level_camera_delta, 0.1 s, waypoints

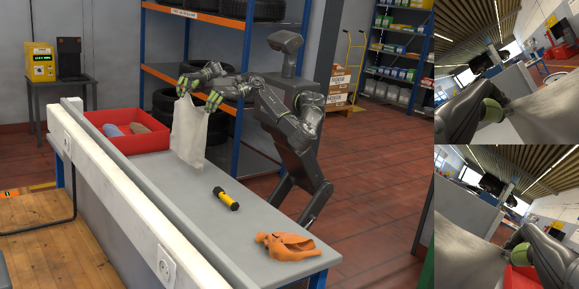R -115 484 1859, -39 80 -45, -69 -58 -44, 0, tips 13 42 125, 22 50 125, 4 51 126, -13 46 122, -28 49 109. L 3 485 1674, -57 81 -15, 70 57 43, 0, tips 15 -38 126, 22 -50 125, 3 -49 126, -12 -47 122, -28 -49 110. Base. Camera 1670, 3 36 93, 100 -8 0

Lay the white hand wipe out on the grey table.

R522519520500500500501t505530486i497483493m501491496r500500500 L525519515505500491500t503466484i497518492m502508495r500499500l500500500 B500500500
